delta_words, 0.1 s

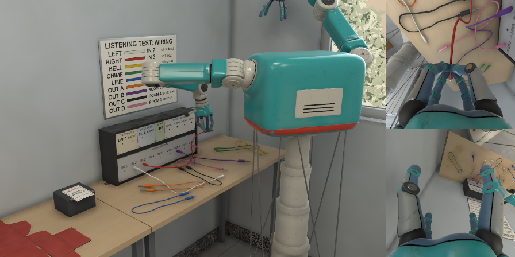R 403 -3 1953, -13 98 12, -91 -7 -40, 126, tips 0 -73 123, 72 0 123, 0 72 123, -72 0 123. L 59 516 1699, 16 98 8, -93 12 33, 5, tips 0 7 121, 7 0 121, 0 -11 124, -13 0 123. Base. Camera 1485, 0 29 96, 100 1 0

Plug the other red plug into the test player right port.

R right 0m500500500 L left 58 up 12 near 27 ccw 18 close 5t500480484i470500473m500536468r536500470 B500500500
